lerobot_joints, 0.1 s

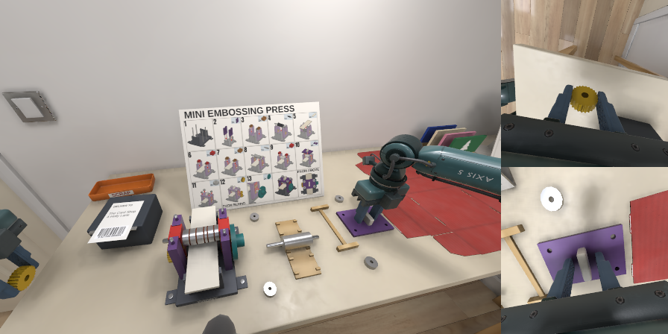R joints 91 75 -96 108 -91 85 30, 409 -377 901, 0 0 -100, 5 -100 0, 34. L joints 130 89 -125 124 93 -93 -52, 333 383 951, 1 0 -100, 100 5 1, 37. Torso joints 361. Base. Head -8 35. Camera 117 -12 1306, 81 -11 -57, -14 -99 0
{"right_j1.pos": 90.8, "right_j2.pos": 75.2, "right_j3.pos": -95.9, "right_j4.pos": 108.3, "right_j5.pos": -91.3, "right_j6.pos": 85.2, "right_j7.pos": 30.0, "right_grip.pos": 31, "left_j1.pos": 129.7, "left_j2.pos": 89.1, "left_j3.pos": -125.4, "left_j4.pos": 124.0, "left_j5.pos": 92.7, "left_j6.pos": -92.7, "left_j7.pos": -52.2, "left_grip.pos": 34, "t1.pos": 361.0, "forward.pos": 0.0, "left.pos": 0.0, "turn_left.pos": 0.0, "pan.pos": -8.0, "tilt.pos": 34.9}

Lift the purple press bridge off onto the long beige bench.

{"right_j1.pos": 91.8, "right_j2.pos": 75.3, "right_j3.pos": -95.0, "right_j4.pos": 108.5, "right_j5.pos": -90.5, "right_j6.pos": 86.9, "right_j7.pos": 30.0, "right_grip.pos": 31, "left_j1.pos": 129.7, "left_j2.pos": 89.1, "left_j3.pos": -125.4, "left_j4.pos": 124.1, "left_j5.pos": 92.7, "left_j6.pos": -92.7, "left_j7.pos": -52.2, "left_grip.pos": 0, "t1.pos": 361.1, "forward.pos": -0.2, "left.pos": -0.1, "turn_left.pos": 0.0, "pan.pos": -8.0, "tilt.pos": 34.8}
